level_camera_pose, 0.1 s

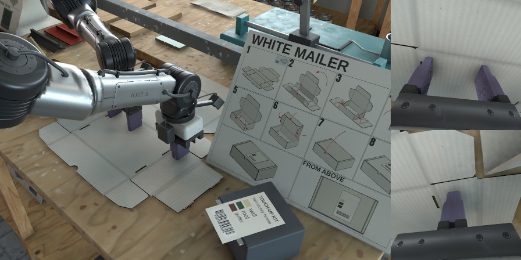R -35 578 657, 2 100 1, 72 0 -70, 0. L -182 589 799, 0 100 0, 72 0 -69, 72. Base. Camera 604, 0 62 79, 100 0 0
R491644414502600501572500430000 L454647450500600500572500431072 B500500500

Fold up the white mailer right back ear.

R490647414499600501572501430000 L454648450500600500572500431072
